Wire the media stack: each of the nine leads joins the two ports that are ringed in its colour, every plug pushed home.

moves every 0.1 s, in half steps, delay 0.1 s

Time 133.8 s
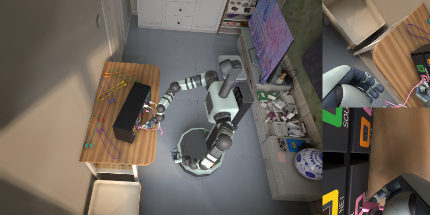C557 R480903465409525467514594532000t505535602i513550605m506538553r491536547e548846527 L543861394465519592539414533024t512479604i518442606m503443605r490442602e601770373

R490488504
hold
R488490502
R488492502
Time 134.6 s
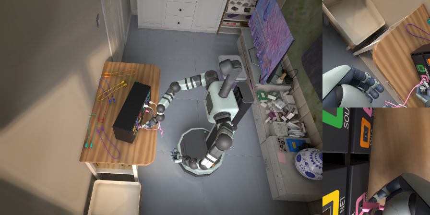C557 R480902465409525467514594532000t505535602i513550605m506538553r491536547e548846527 L543861394465519592540414533024t512479604i518442606m503443605r490442602e601770373

R486488497
R486488497
R486488498
R487486501
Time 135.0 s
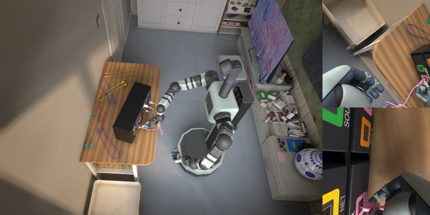C557 R480902465409525467514594532000t505535601i513551606m506538553r491536547e548846526 L543861394465519592540414533024t512479604i518442606m503443605r490442602e601770373

R488484502
R488482502
hold
R488484502
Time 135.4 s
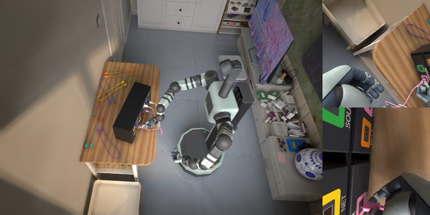C557 R480902465409525467515594532000t505536601i513551606m506538553r491536547e548846527 L542861394465519592539414533024t512479604i518442606m503443605r490442602e601770373

hold
R487488499
R487490499
R487490499
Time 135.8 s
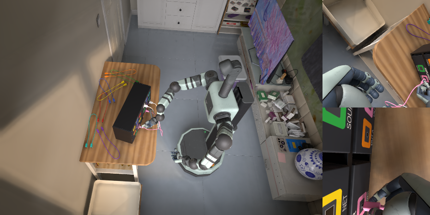C557 R480902465409525467515594532000t505536601i513552606m506538553r491536547e548846527 L543861394465519592539414533024t512479604i518442606m503443605r490442602e601770373

hold
hold
R484488496
R483488493
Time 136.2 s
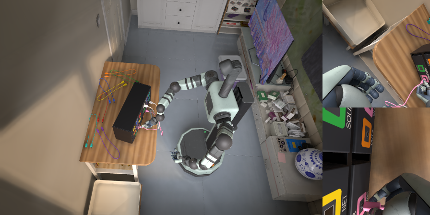C557 R480902465409525467514594532000t505536601i513552606m506538553r491536547e548846527 L543861394465519592540414533024t512479604i518442606m503443605r490442602e601770373

hold
hold
R486484498
R487482499
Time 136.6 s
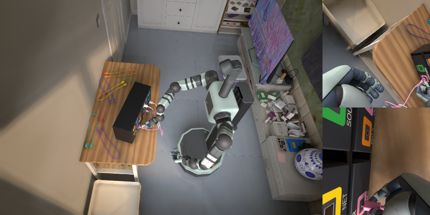C557 R479902465409525467515594532000t505536601i513552606m506538553r491536547e548846526 L543861394465519592540414533024t512479604i518442606m503443605r490442602e601771373

R487482501
R487482501t512528483i508461476
hold
hold
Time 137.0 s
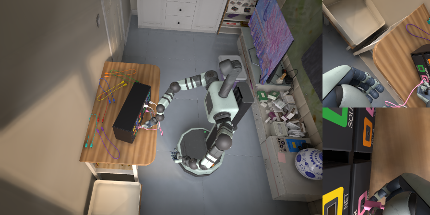C557 R479901465409526467515594532000t505537601i513554606m506538553r491536547e548845526 L543861394465519592539414533024t512479604i518442606m503443605r490442602e601771373

R487488499
R486490497
hold
hold
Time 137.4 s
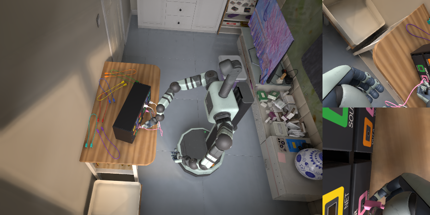C557 R479901465409525467515594532000t505538601i513554606m506538553r491536547e548845526 L543861394465519592540414533024t512479604i518442606m503443605r490442602e601770373

hold
R494494498t511522488i507464481
R501500498t510518492i506468485
R503502499t509516494i505471488
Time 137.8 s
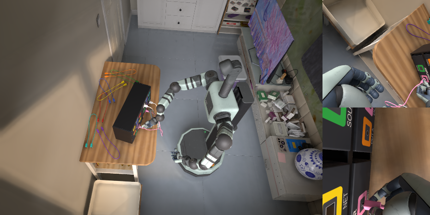C557 R480902465409525468514594532000t506537601i513553606m506538553r491536547e548846526 L542861394465519592539414533024t512479604i518442606m503443605r490442602e601770373

R503500497t509515494i504475489
R503498499t509515494i504478491
Ri503480492
Rt507515495i503481492
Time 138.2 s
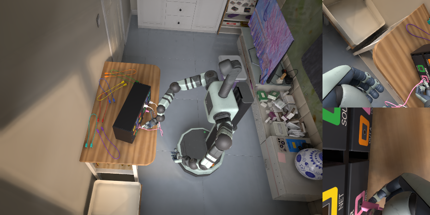C557 R480902464408524468513594531000t507533603i514550606m506538553r491536547e548846527 L542861394465519592539414533024t512479604i518442606m503443605r490442602e601770373

Rt507514495
Ri498482493
hold
Rt506512496i497483493
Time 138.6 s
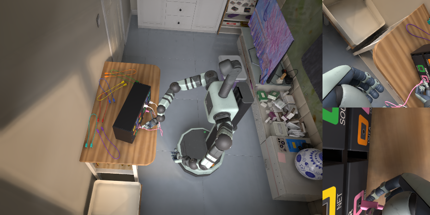C557 R480903464409524467514594531000t508534603i519550606m506538553r491536547e548846527 L542861394465519592539414533024t512479604i518442606m503443605r490442602e601770373

hold
Rt505507498i498487495m500499502r500499502
Rt505498500i499498498m500500505r500498505
Rt505492501i499505500m500498507r500499506
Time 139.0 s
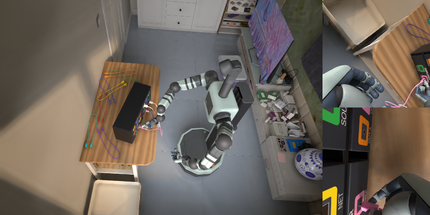C557 R480902464408524468513594531000t508531604i513550606m506537553r491536548e548846527 L542861394465519592540414533024t512479604i518442606m503443605r490442602e601770373

Rt505491501i499507500m499500507r500498506
R502498501t503492500i499507500r500499504
Rt501496500i500503500
Rt500499500m500500502
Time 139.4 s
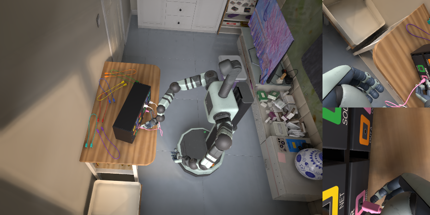C557 R480902464408524468513594531013t513522604i512557605m505537561r491534555e548846527 L542861394465519592539414533024t512479604i518442606m503443605r490442602e601770373

Ri500499500r500500501
hold
R504498501t500501500
R512500498
R522504494
R525504491
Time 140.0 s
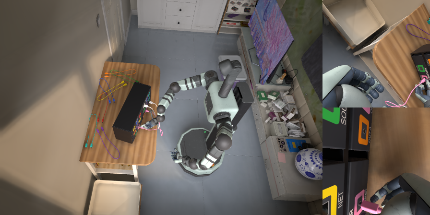C557 R481902463408524467513594531011t513522605i513556605m505537562r491534556e549847527 L542861394465519592539414533024t512479604i518442606m503443605r490442602e602770373

R523504492
R515502495
hold
hold
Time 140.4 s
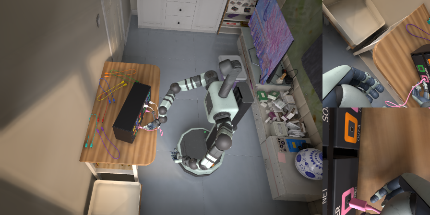C557 R485904462408524468513594531011t513522605i513556605m505537562r491534556e549848526 L542861394465519592539414533024t512479604i518442606m503443605r490442602e602770373

hold
R501498503504498501500t499504500i500496500
R500498500509498504500t500505500i501495500
R500498500509498504500t500505500i501495500
R499500502t500505500i500494500
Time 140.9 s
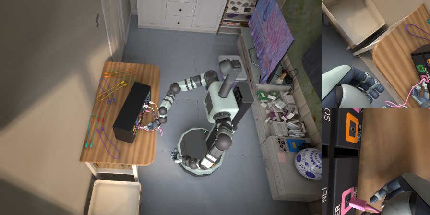C557 R485904462408524467512593535008t513525605i513554606m505537562r491534556e549848525 L542861394465519592539414533024t512479604i518442606m503443605r490442602e602770373

R499500502502500501500t500505500i500495500
R501498503t500505500i500495500
Rt500505500i501494500
Rt500503499i501496499
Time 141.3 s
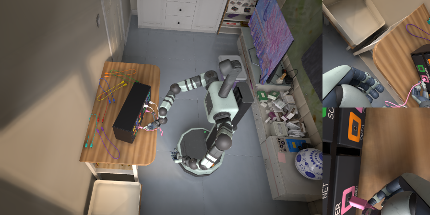C557 R485904461408524468511592537000t513530605i513548606m505537563r491534556e549847524 L542861394465519592539414533024t512479604i518442606m503443605r490442602e602770373

Rt501509497i502490497m500500498r500500498
Rt501510497i502489496m500500497
Rr500500497
Rt501512497i501490497m500500497
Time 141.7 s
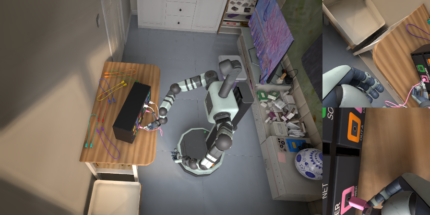C557 R485904461408524468511592537000t513531605i514544606m505537561r491534554e549847524 L542861394465519592539414533024t512479604i518442606m503443605r490442602e602770373

Rt501514496i501489496m500500497r500500498
Rt501515495i502488495r500500498
R499498504m500500497r500500498
R497496507500498500500t502515495i503486495r500500498
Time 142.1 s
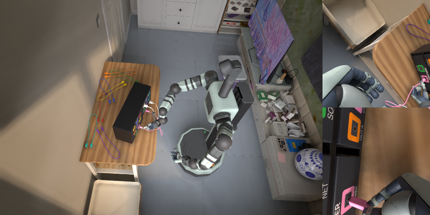C557 R485904461408524468511592537000t512532605i514545606m505537558r491534552e549847524 L542861394465519592539414533024t512479604i518442606m503443605r490442602e601770373

R496494511500496500500t502516495i503484494m500500497r500500498
R492494514t502517494i503482493r500501498
R486492514500500500500m500500498r500501498
R484494508t503517494m500501498r500501498
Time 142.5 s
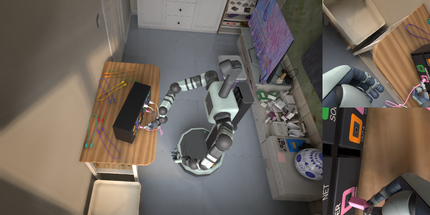C557 R485903462409524465511592537000t511533605i514545606m505537554r491534549e549847526 L543861394465519592540414533024t512479604i518442606m503443605r490442602e602770373

R481494510
R478494511
R476496512r500501499
hold
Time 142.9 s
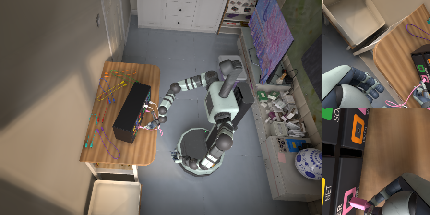C557 R484903463410525465511592537000t510534605i514545606m505538553r491535548e549847526 L543861394465519592540414533024t512479604i518442606m503443605r490442602e601770373

hold
R484492513
R486490514
R485488516
